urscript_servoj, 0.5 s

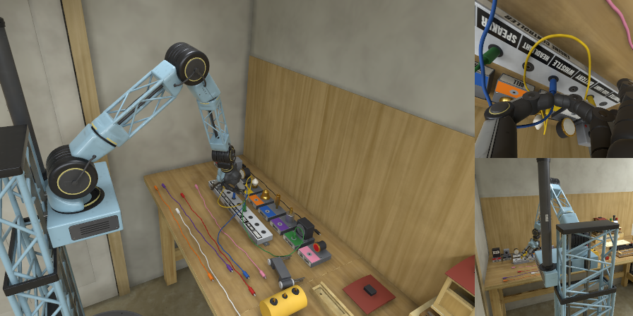R joints -3 48 10 113 -37 -2 -76, 734 178 77, 33 20 -92, -53 85 0, 0, tips 0 -11 158, 30 112 167, 0 7 161, -30 114 166. Torso joints 664. Base. Camera 112 -981 973, 42 77 -47, 89 -46 5
servoj([-0.0597, 0.8373, 0.1801, 1.9639, -0.6517, -0.0267, -1.3229])
rq_move(255)
set_thumb([0.000, -0.011, 0.158])
set_index([0.030, 0.112, 0.167])
set_middle([0.000, 0.007, 0.161])
set_ring([-0.030, 0.114, 0.166])
set_torso([0.664])
set_base([0.000, 0.000, 0.0000])

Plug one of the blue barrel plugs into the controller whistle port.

servoj([-0.0653, 0.8634, 0.1723, 1.9508, -0.6537, -0.0307, -1.3211])
set_thumb([0.000, -0.006, 0.156])
set_index([0.030, 0.115, 0.165])
set_middle([0.000, -0.003, 0.156])
set_ring([-0.030, 0.115, 0.164])
